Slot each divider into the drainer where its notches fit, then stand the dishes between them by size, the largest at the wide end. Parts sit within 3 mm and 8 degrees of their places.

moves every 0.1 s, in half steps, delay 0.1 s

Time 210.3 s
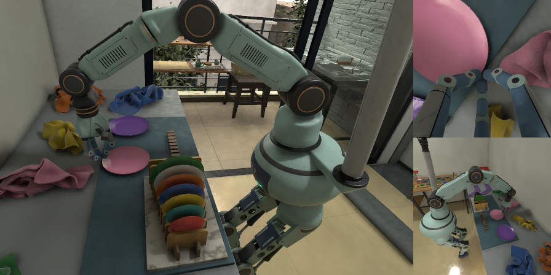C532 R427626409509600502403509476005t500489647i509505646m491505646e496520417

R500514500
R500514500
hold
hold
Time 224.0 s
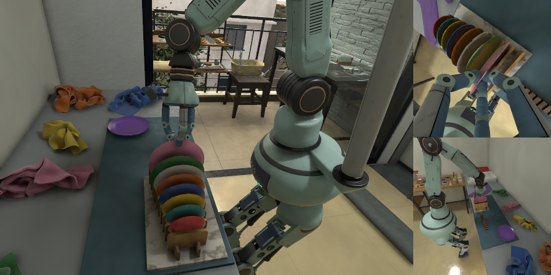C532 R490589382502592461473538589000t500490645i504504647m494504646e553474422

R500510500502500500500
R500502500
hold
hold
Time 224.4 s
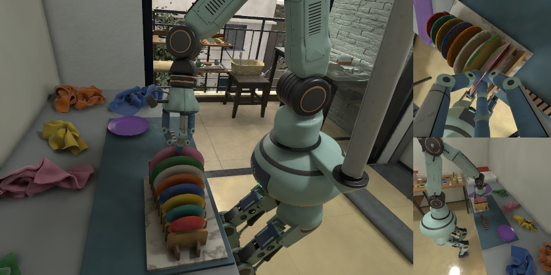C532 R490592382501593463473536589000t500490645i504504647m494504646e551474422

hold
R500500500t500508496i487492492m512493493
Rt500501500i499499500m501499500
R500500498t500498500i502501500m498501500
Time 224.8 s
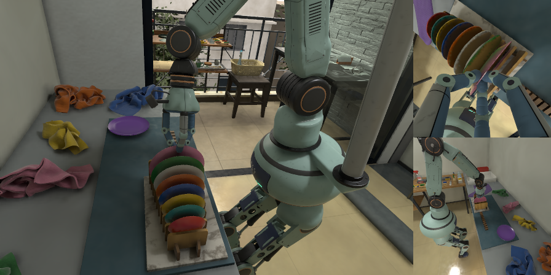C532 R490592382501593463473536589000t500490645i504504647m494504646e551474422

Rt500496499i503502499m497502499
Rt500491500i511506499m491505499
R500498502t500489501
R500492504t500494501i509504500
